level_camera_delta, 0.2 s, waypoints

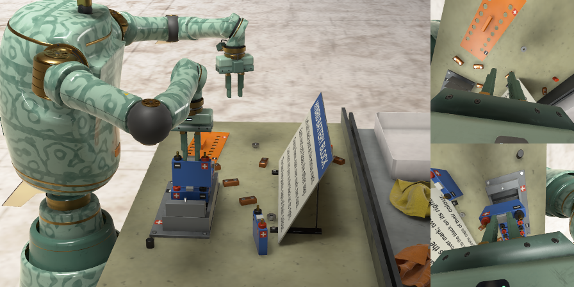R -73 678 1581, 0 100 0, -99 0 11, 20. L 49 663 2039, -1 100 -1, 96 1 27, 26. Base. Camera 875, -1 38 93, 100 2 0

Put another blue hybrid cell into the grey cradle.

R489500513500497500480 L500500500 B500500500
